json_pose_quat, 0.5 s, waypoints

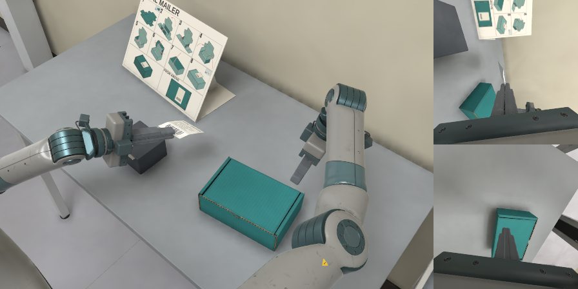R 733 -89 152, -23 18 -96, -97 -15 21, 0. L 596 225 219, 88 -31 -35, 37 1 93, 0. Base. Camera 101 -368 1038, 50 43 -75, 65 -76 -1
{"right": {"position": [0.733, -0.089, 0.152], "rotation": [0.007, 0.743, -0.653, -0.149], "gripper": 0.000}, "left": {"position": [0.596, 0.225, 0.219], "rotation": [0.486, 0.636, 0.520, 0.298], "gripper": 0.000}, "base": [0.000, 0.000, 0.000]}

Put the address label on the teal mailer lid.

{"right": {"position": [0.733, -0.090, 0.152], "rotation": [0.007, 0.743, -0.652, -0.147]}, "left": {"position": [0.618, 0.065, 0.183], "rotation": [0.476, 0.620, 0.540, 0.312]}}
